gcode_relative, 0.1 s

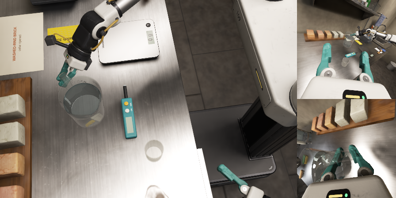R 680 -58 148, 63 48 -61, 30 -88 -38, 12. L 336 331 298, 80 -60 -7, -60 -80 5, 72. Camera 486 404 977, -6 -40 -91, -99 15 0

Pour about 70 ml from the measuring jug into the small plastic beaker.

T1 G91 G1 X-4.3 Y14.2 Z2.1 A0.1 B-0.2 C3.3 S0.0
